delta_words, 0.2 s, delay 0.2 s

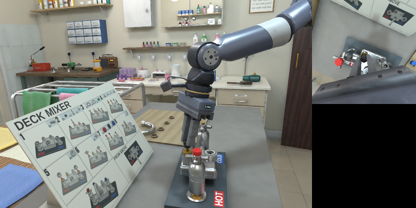R 75 274 579, -20 98 -8, -38 -1 92, 19. Base. Camera 416, -1 28 96, 100 4 0

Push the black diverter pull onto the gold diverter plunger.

R up 3 tipright 1 close 19 B500500500
